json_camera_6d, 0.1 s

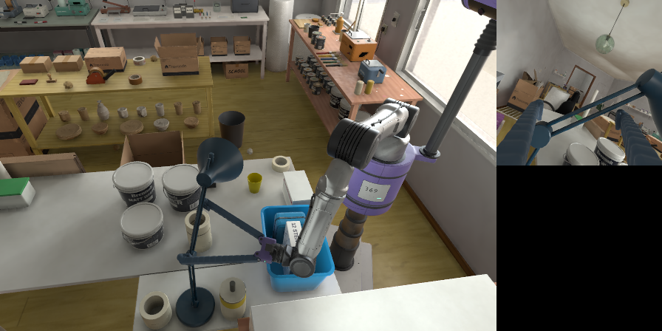R -204 235 1143, -95 -21 21, 29 -84 46, 190. Camera 2113, 2 -75 -67
{"arm": {"position": [-0.204, 0.235, 1.143], "rotation": [-0.078, -0.499, -0.863, 0.287, -0.840, 0.460], "gripper": 0.190}}

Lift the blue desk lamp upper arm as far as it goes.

{"arm": {"position": [-0.207, 0.234, 1.144], "rotation": [-0.106, -0.410, -0.906, 0.269, -0.889, 0.371], "gripper": 0.190}}
